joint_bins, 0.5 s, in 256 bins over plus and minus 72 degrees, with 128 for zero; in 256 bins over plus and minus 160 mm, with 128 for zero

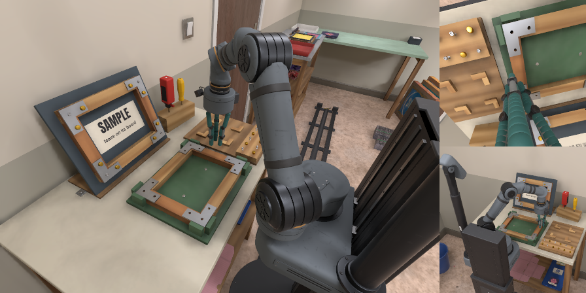R joints -68 111 32 85 -20 74 86, 420 -130 71, 1 0 -100, -51 86 0, 21. Torso joints 700. Base. Camera 124 487 582, 32 -72 -62, -89 -46 7

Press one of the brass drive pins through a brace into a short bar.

145 143 112 157 133 112 101 40 128 128 128 128
